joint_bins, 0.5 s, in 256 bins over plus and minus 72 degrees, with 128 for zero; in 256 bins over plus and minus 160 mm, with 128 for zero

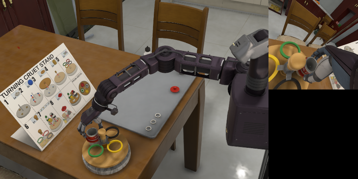R joints 97 12 -103 63 89 -47 21, 643 41 903, 0 0 -100, 83 56 0, 54, tips 12 6 105, 20 73 106, 5 72 106, -8 34 50, -18 34 45. Torso joints 569. Base. Camera 196 894 1901, 22 -73 -65, -97 -21 -9

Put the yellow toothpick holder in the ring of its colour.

137 136 126 141 131 125 132 184 128 127 128 128 129 128 128 129 128 128 128 130 128 127 130 128 128 128 128
